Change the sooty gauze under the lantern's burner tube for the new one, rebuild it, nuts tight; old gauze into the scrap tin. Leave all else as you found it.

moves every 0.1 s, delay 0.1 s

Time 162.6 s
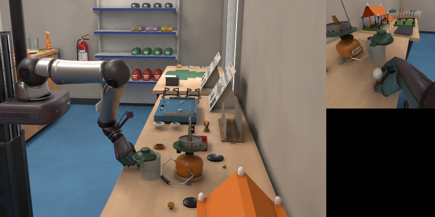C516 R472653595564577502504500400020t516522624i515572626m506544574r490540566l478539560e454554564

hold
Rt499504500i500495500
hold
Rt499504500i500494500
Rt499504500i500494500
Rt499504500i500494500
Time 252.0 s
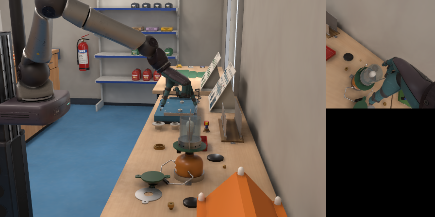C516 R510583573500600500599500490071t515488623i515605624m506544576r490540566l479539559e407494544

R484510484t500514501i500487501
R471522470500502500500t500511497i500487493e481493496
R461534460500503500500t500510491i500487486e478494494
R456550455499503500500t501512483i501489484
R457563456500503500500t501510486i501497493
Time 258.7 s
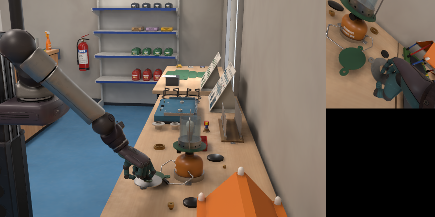C516 R475640532500600500599500484016t517525607i517567608m506545565r490542558l478541553e390525513

R511454529500497500500t498502499i501494498r500501499l500500499
R511454529
R511453529500497500500e512449542
R510454529e511450548
R510454529501497500500
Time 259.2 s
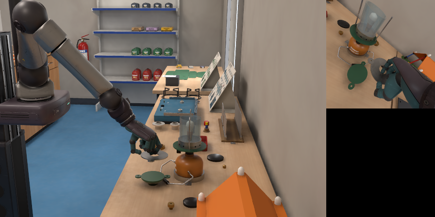C516 R480621543500600500599500487016t516525607i517567609m506545565r490542557l478541552e396505527

R510456528
R509464523
R507473517500499499500e517467567
R505479512500499499500e517476564
R504482510
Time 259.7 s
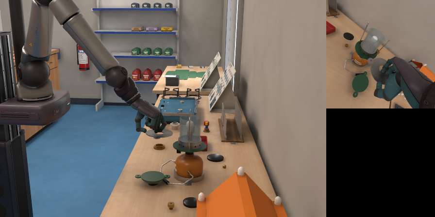C516 R484606553500600500599500490016t516525607i517567609m506545565r490542557l478541552e402485554

R504482510500499500500
R505480513500499500500
R511474520500498500500
R517469527500497500500
R524468532500497500500
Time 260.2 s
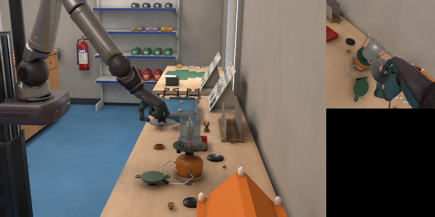C516 R488597559500600501600500492016t516525607i517567609m506545565r490542557l478541552e406479576

R528471533500497500500
R532477531
R535484526500498500500
R538492516
R537499507
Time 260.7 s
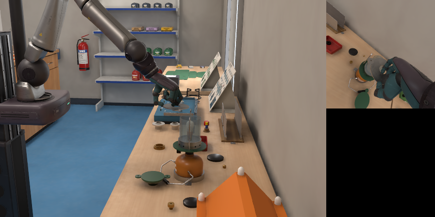C516 R501587572500600500600500496016t516525607i517567609m506545565r490542557l478541552e408478592

R532506500
R524510498
R513513498
R505512499
hold
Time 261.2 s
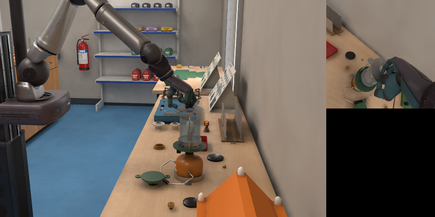C516 R512590573500600501600501496016t516525607i517567609m506545565r490542557l478541552e419484594

R499503499
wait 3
R499499500
hold
R499500500502501498500
R499501499503502497500
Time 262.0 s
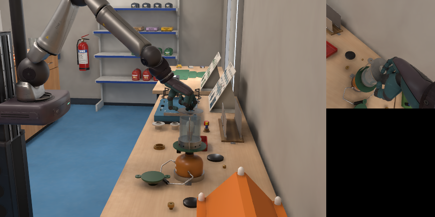C516 R513592573500600501600500496016t516525607i517567609m506545565r490542557l478541552e420485593

R499502499504502498500
R499501499
hold
R499499500500500499500
Rt500502498i501494497
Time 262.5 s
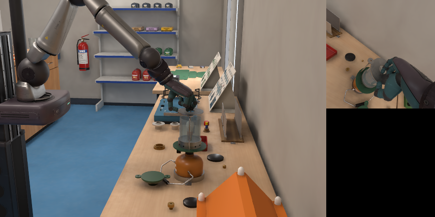C516 R513592573502600504600498494016t516525607i517567609m506545565r490542557l478541552e420485590

hold
hold
R499500499
R498501498
R498502498
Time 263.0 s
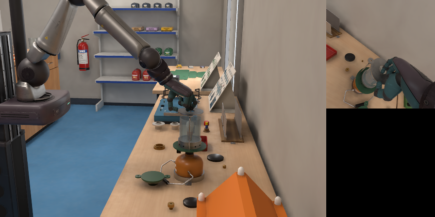C516 R513592573503600504600497494016t517525607i517567609m506545565r490542557l478541552e419484589

R498503499500500501500
R499503500
R499503500
R499502500
R499502499
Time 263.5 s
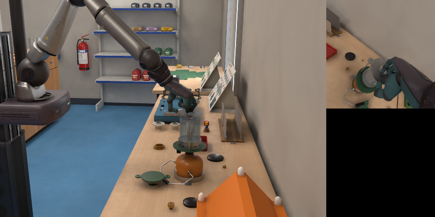C516 R513594573502600504600499494016t517525607i517567609m506545565r490542557l478541552e420485589

hold
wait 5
R498499499
hold
hold
hold
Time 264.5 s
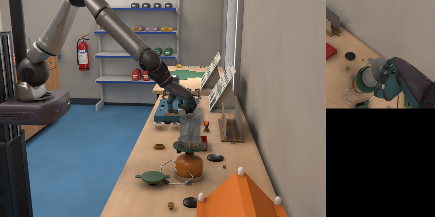C516 R513595573502600504600499494016t517525607i517567609m506545565r490542557l478541552e420485588

R499501499
R499503499
R499505499
R499506499
R499506499
R499505499
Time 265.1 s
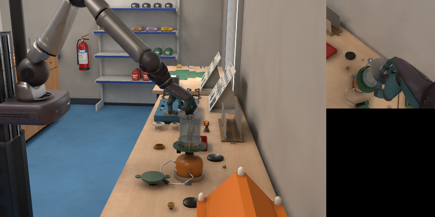C516 R513596573502600504600498494016t517525607i517567608m506545565r490542557l478541552e421486587

hold
R498502499
hold
hold
R499500499t500502499i501496498
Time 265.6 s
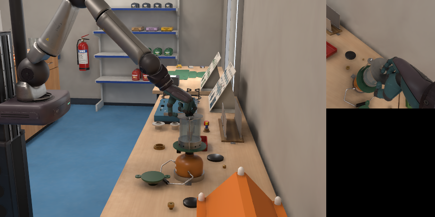C516 R513598573502600504600498494016t517525607i517567608m506545565r490542557l478541552e422486586

Rt500501500i500498500
Rt500499500i500501500
Rt499496500i499503500
Rt499494500i499506500
R499499500t499494500i499509500m500499504r500499504l500500502
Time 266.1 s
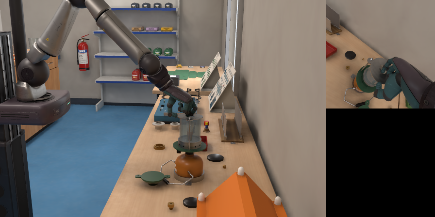C516 R513598572502600504600499494020t516522607i517569608m506545565r490542557l478541552e422486586

Rm500499507l500499503
Rm500499507
R499496500m500500505r500500502l500500502
R499492500r500500502l501498503
R499488500r500500502l501498503
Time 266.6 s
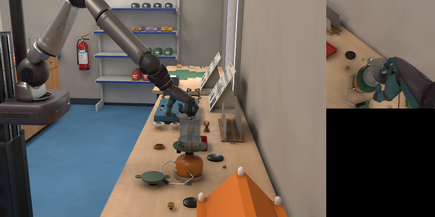C516 R513597572502600504600498494028t516517607i516577608m506544573r490541562l478540555e422486586

R498485500m500500501r500500502l501499503
R499479500r500500502
R499472499
R499466500r500499501l500500501
R498464499r500499501
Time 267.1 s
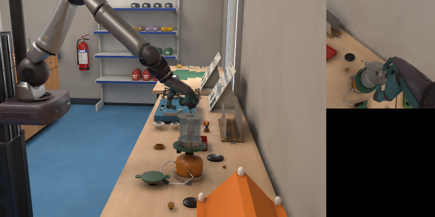C516 R513589572502600504600498494028t516517607i516577608m506544574r490541565l479539559e418484590

R499468499
R499474499
R499484500
hold
hold
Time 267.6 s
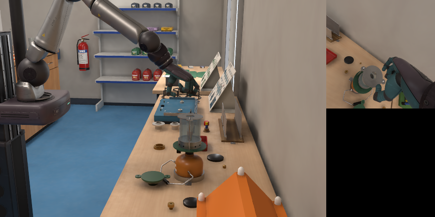C516 R512578572502600504600498494028t516517607i516577608m506544574r490540566l478539560e413481594

hold
hold
R502506496499501500500
R506513493
R510522489498502500500
R513527487498503501500
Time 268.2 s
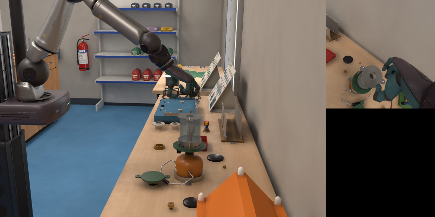C516 R514580571502600503600499493028t516517607i516577608m506544574r490540566l478539560e414481594

R514529486498503501500
R513528487498503501500e526519498
R510524489e520515498
R505518492
R502514496
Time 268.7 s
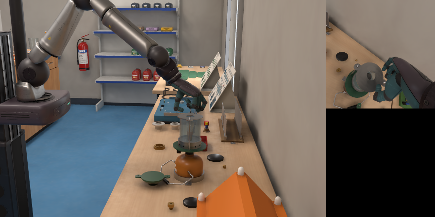C516 R520592566500600500599500489028t516517607i516577608m506544574r490540566l478539560e425488593

R500511498
R500508499
R499505500
hold
R499501500
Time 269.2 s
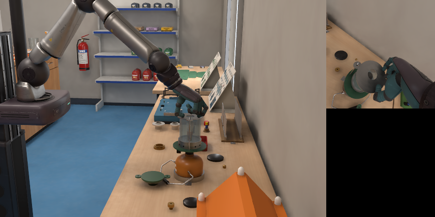C516 R520596565500600500599500489028t516517607i516577608m506544574r490540566l478539560e427490591

hold
R500501500
R500500501
hold
hold
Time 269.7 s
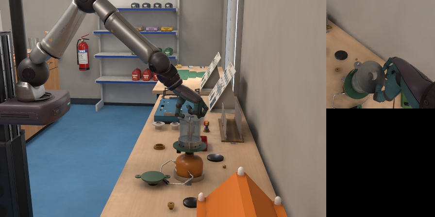C516 R520597566500600500599500489028t515517607i516577608m506544574r490540566l478539560e428491591

hold
R499493500
R498485500
R494477500
R487474501
R477476501
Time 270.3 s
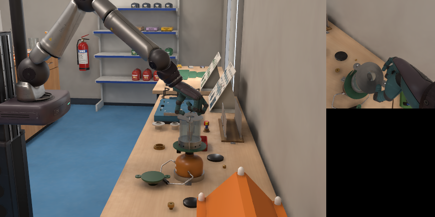C516 R520593566500600500599500489028t516517607i516577608m506544574r490540566l478539560e426489592

R469480503
R469485503
R475489502
R485494501
R493497500
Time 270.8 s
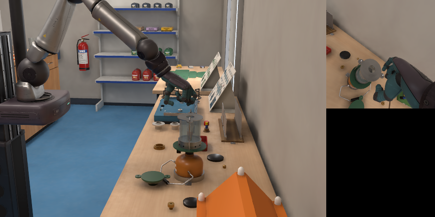C516 R510585567501600500599499489028t515517607i516577608m506544574r490540566l478539560e415482594

hold
hold
Rt501500499
Rt501498503i499503505
Rt502491512i498512514
Rt501481516i499522515
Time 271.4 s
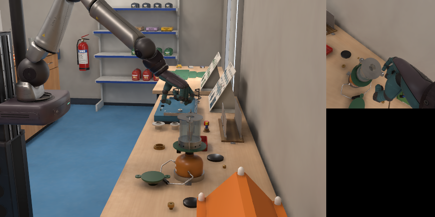C516 R508584567500600500599500489031t517516609i515579612m506544574r490540566l478539560e414481594

Rt497477511i500523508
Rt499482505i501513502
Rt500490500i501505499
Rt500495499
hold
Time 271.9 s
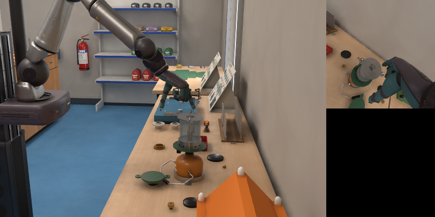C516 R508584567500600500599500489069t516490623i515604624m506544574r490540566l478539560e414481594

Ri500503499
hold
hold
hold
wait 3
Re498499492
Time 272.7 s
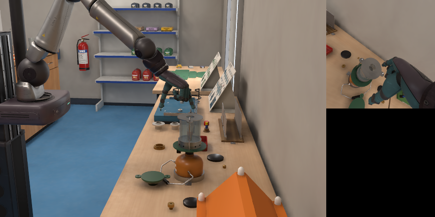C516 R508584567500600500599500489071t516488623i515604624m506544574r490540566l478539560e414481594

Re496498483
Re494497477
Re494498476
Re494499477
Re495500477
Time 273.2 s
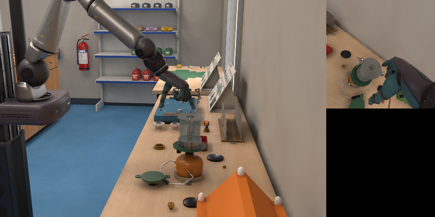C516 R508584567500600500599500489071t516488623i515604624m506544574r490540566l478539560e412480588

Re495500478
Re496500478
Re496501479
R498500499t500506502i500496501e496502479
R493503498500499497500t500518502i500488501e492501479
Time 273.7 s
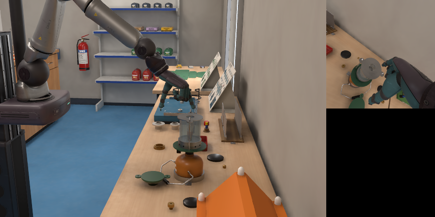C516 R508584567500600500599500489071t516488623i515604624m506544574r490540566l478539560e410480578

R486508496500498492500i500488500e488500477
R475516493501497486500t499511500i500491499
R465523490502495480500t499510499i500490499
R456532486502494474500t500512499i500487500e477516436
R449541484502492469500t500512500i500487500e482532419
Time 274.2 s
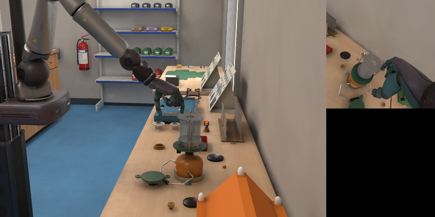C516 R500591565517598501598483494040t515510624i515585625m506544574r490540566l478539560e404481566

R446547485503491466500t500511500i500488500
R446551487503491466500t500509500i500488500
R448553487503491467500t500508500i500489500
R449556487503492468500t500508500i500496500
R449559487503492468500t500503500i500496500
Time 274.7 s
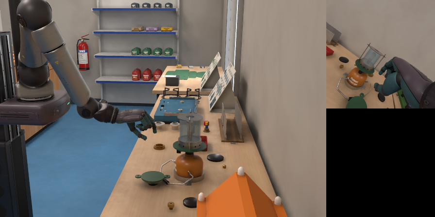C516 R480610558560579509579439504015t515525624i515566625m506544574r490540566l478539560e398503529

R449561487503492469500t500503500
R450562488502492470500t500502499i500497499
R458555491502492474500t500501500i500499500e477599479
R469546495501494480500t500502500i500497500
R483535498501495487500t501506499i501494499m500500497r500500498l501501498
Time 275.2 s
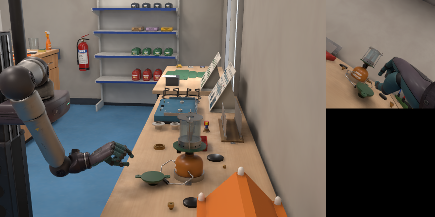C516 R462633553587546519545411508009t515529624i515563625m506544574r490540566l478539560e389551507

R494528501500497493500t500501500i500501500m500500501r500500501l501500500
R502523502m500500501r500500501
R506521503500500499500l500500501
R508518503
R508515503
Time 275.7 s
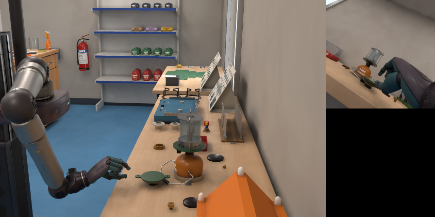C516 R461644553590538522537407509008t515531624i516563625m506544574r490540566l479539560e388569507

R506510502500500500500
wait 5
R500500501
hold
hold
hold
R503501502
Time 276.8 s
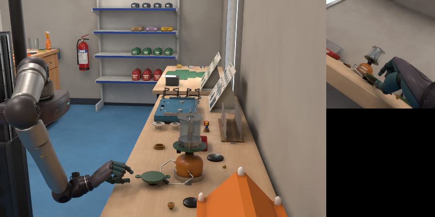C516 R463648553590537522537407508008t515531624i516563625m506544574r490540566l479539560e390573508

R507502503
R510503505
R512503505499499500500
R512502505
R512501504
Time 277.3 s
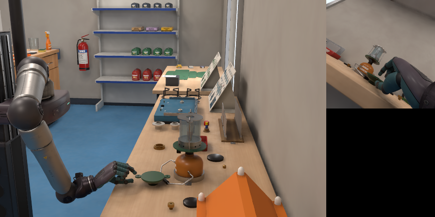C516 R467649555590538522536407509008t515531624i516563625m506544574r490540566l479539560e392575509

R511500504
R509500503
R506500502
hold
hold
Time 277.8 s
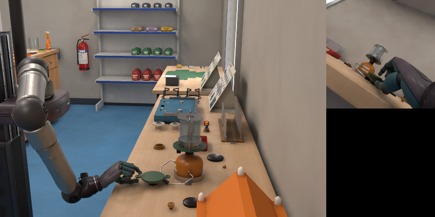C516 R471649556590538522536407509008t515531624i516563625m506544574r490540566l479539560e395576510

hold
Rt500504500i500496500
hold
Rt500504500i500496500
Rt500504500i501496500
Ri501496500
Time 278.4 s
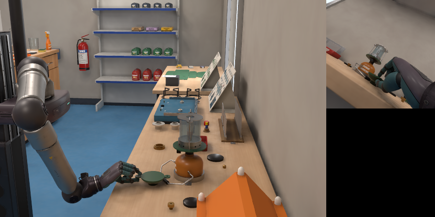C516 R471649556590538522536407509002t515535624i516559625m506544574r490540566l479539560e395576510

Rt499504500i500496500
Rt500504500i499500500
Rt500504500
Rt501503499i501494498m500500499
Rt501506497i502488496m500500497r500500497l500500498
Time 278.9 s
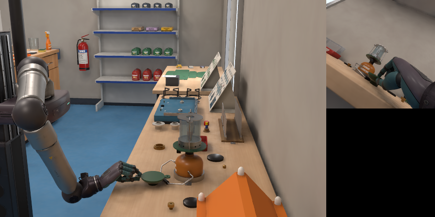C516 R471649556590538522536407509000t515539625i516558626m506544574r490540566l479539560e395576510

Rt501510496i503485495l501500497
R499497500t501511496m500500497r500500497
R498495500i502488496m500500497r500500497l501501497
R496492499501501500500m500500497r500500497
R495492498m500500497r500500497l500500498
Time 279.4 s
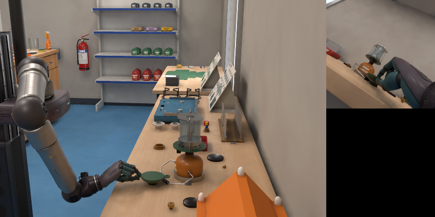C516 R471648556590537522536407509000t515539624i517554625m506544570r490540562l479540556e395575510

R493491497t501512496i501490496m500500497r500500497l500500498
R491491496
R490491496m500500497r500501498l500501498
R490491496e491491496
R491491496
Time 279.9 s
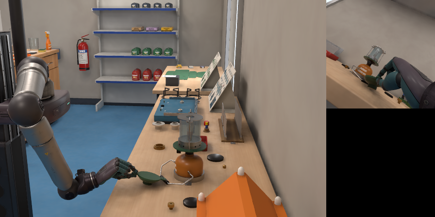C516 R468645554590537522537407508000t515540624i516554625m506544565r490541558l479540553e392572509

R492492496t502510496m500501498r499501498l500501499
R494495498
hold
Ri502489496r500502499
R499499500
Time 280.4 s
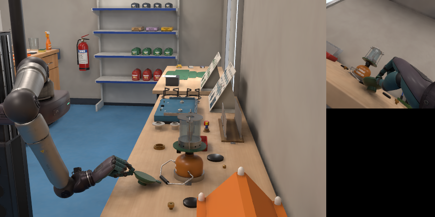C516 R465642553590537522536407508000t515540623i517554625m506545563r490542556l478541551e390569507

hold
hold
R500496500498501504500
R501491500497502509500
R502486499496503514500
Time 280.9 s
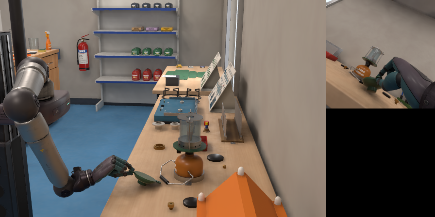C516 R465642552589540521539408509000t515540623i517553625m506545563r490543556l478542551e390568507

R503483498496504518500
R503481497496505520500
R503480498497506522500
R502480498498506522500
R502481498499506522500e504440514
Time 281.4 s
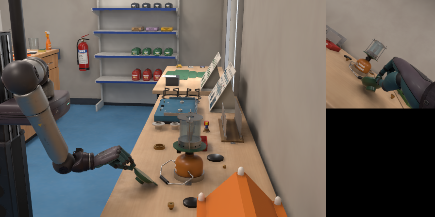C516 R466636551576564513563423510000t515540623i517553625m506545563r490543556l478542551e391547508

R503482498500506521500e506442518
R503483498501507521500t503510497i501490496e507443522
R504484497502507521500e509445526
R504486497503508521500e509447528
R504488497504508521500e509451530
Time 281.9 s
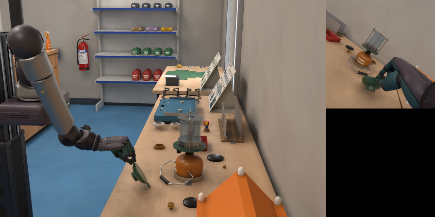C516 R467630549553584508584446502000t515540624i516553625m506545563r490543556l478542551e394522516

R504489497504509521500e509455532
R504490497505509520500e508460532
R504492497506509520500
R504494496507509519500
R504495495508509519500
